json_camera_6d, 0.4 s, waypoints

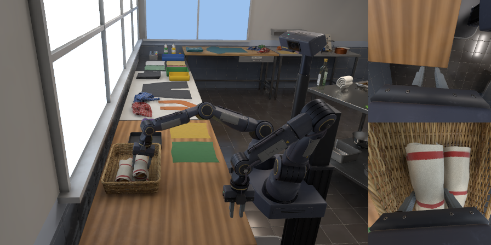R -231 229 1625, -21 91 37, -97 -17 -15, 69. L 203 355 1180, -2 92 39, 100 -1 8, 26. Base. Camera 905, 2 -92 -39
{"right": {"position": [-0.231, 0.229, 1.625], "rotation": [0.079, 0.390, -0.918, -0.974, -0.166, -0.154], "gripper": 0.069}, "left": {"position": [0.203, 0.355, 1.180], "rotation": [-0.076, -0.393, 0.916, 0.997, -0.013, 0.077], "gripper": 0.026}, "base": [0.000, 0.000, 0.000]}

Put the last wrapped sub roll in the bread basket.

{"right": {"position": [-0.225, 0.242, 1.631], "rotation": [0.078, 0.391, -0.917, -0.977, -0.155, -0.149], "gripper": 0.066}, "left": {"position": [0.202, 0.355, 1.181], "rotation": [-0.076, -0.392, 0.917, 0.997, -0.012, 0.077], "gripper": 0.026}, "base": [0.000, 0.000, 0.000]}
